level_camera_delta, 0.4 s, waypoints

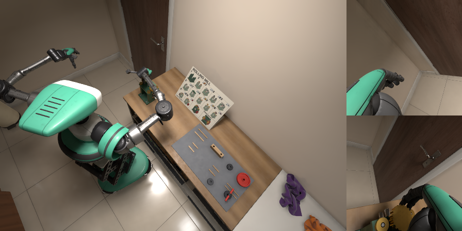R -147 1021 845, 0 100 0, 6 0 100, 43, tips 15 17 124, 24 74 125, 6 74 125, -10 43 56, -22 42 50. L -649 929 922, -1 98 21, -1 21 -98, 96, tips 15 12 123, 21 -106 124, 4 -106 125, -13 -107 122, -28 -104 102. Base. Camera 1187, 7 88 46, 100 -7 0

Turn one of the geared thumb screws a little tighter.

R501500499500558500485t503519497i498489498m500490497r500499500l501499501 L500500500 B500500500
